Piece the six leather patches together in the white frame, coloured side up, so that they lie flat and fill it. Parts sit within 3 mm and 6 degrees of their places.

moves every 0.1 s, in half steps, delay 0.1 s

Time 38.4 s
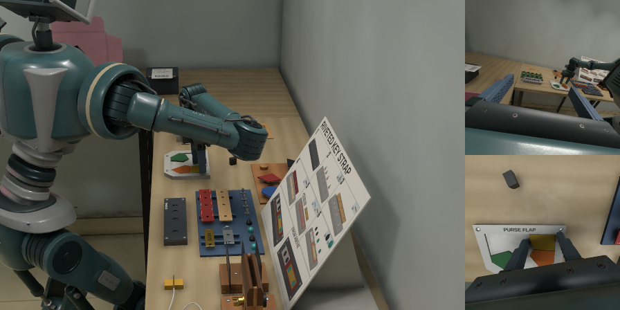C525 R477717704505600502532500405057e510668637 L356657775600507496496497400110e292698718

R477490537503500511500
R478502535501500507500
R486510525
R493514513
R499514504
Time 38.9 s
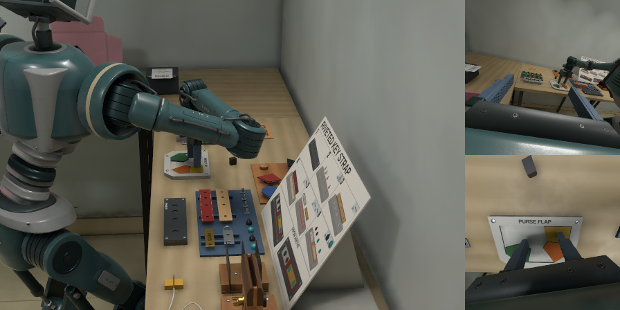C525 R473717711499600503532503405057e509670643 L356657775600507496496497400110e292698718

hold
hold
hold
R500492500
R501480499500500500497
R503466500
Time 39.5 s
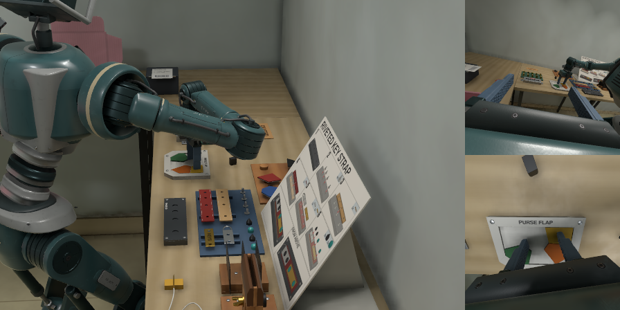C525 R473718711499600503532503405057e509670644 L356657775600507496496496400110e292698718

R507458499503498500500
R521446493507496496500
R541440485511494492500
R568444478520494483500
R591454467523492478500
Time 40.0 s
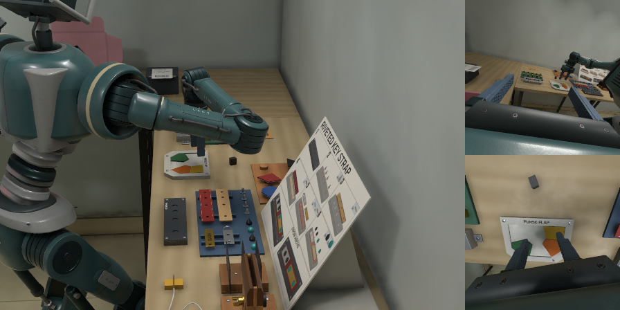C525 R479705709503600509535507407054e512663636 L356657775600507496496496400110e292698718

R605468453514490478500
R607480446503490483500
R605494442493490490500
R604502440487488498500
R598512443480488511500
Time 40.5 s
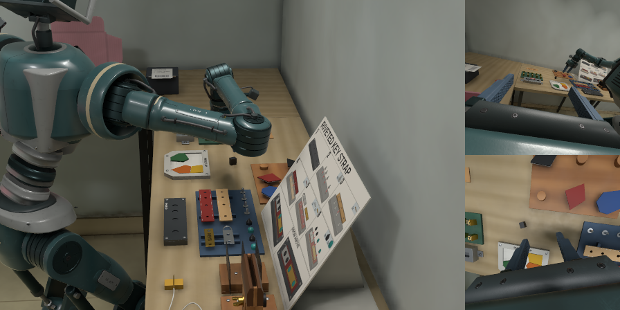C525 R503699698517597517544508410054e512656616 L356657775600507496496497400110e292698718

R588520450476490521500e499484487
R568530461480492522500e501496504
R551538472486494517500
R528540483
R513534493497498503500
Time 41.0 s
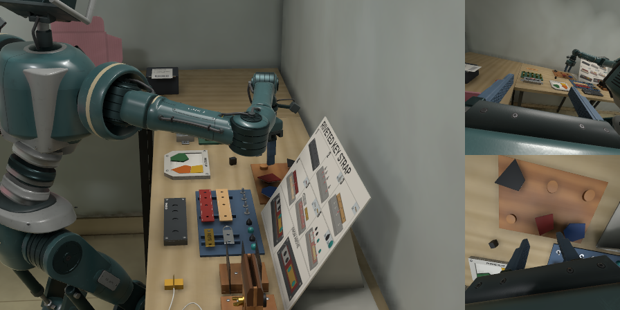C525 R524705686501600501551500414054e511654611 L356657775600507496496497400110e292698718

R504520499
hold
hold
hold
hold
R497514500
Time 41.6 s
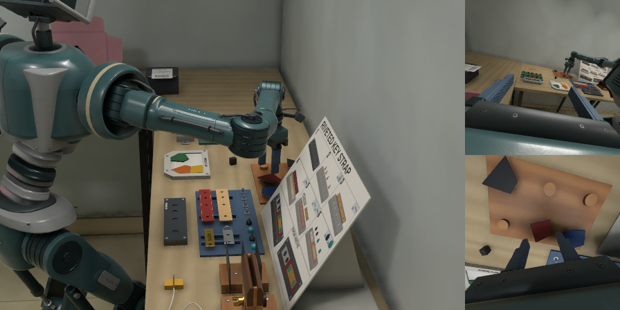C525 R526710685500600500551500414054e511655612 L356657775600507496496496400110e292698718

R497530500
R499534499
R500528500
R500520500
R500516500
